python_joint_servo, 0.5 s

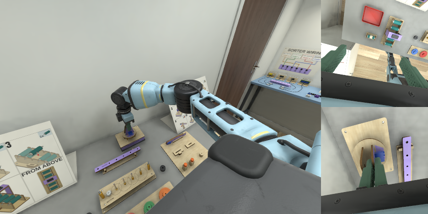R joints 104 22 -103 61 97 -79 -49, 600 -187 107, 0 0 -100, -100 5 0, 4. L joints 5 128 24 102 130 -93 24, 373 400 418, 0 0 -100, 0 -100 0, 110. Torso joints 493. Base. Head -37 35. Camera 116 -53 579, 66 -49 -57, -60 -80 0
right.servo_j([1.807, 0.381, -1.805, 1.058, 1.686, -1.373, -0.860])
right.gripper.move(0.004)
left.servo_j([0.082, 2.241, 0.428, 1.774, 2.264, -1.624, 0.423])
left.gripper.move(0.110)
torso.move(0.493)
base.move(0.000, 0.000, 0.000)
head.move(-0.641, 0.609)

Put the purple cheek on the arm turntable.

right.servo_j([1.806, 0.382, -1.805, 1.060, 1.685, -1.371, -0.858])
right.gripper.move(0.018)
left.servo_j([0.083, 2.241, 0.428, 1.774, 2.264, -1.624, 0.423])
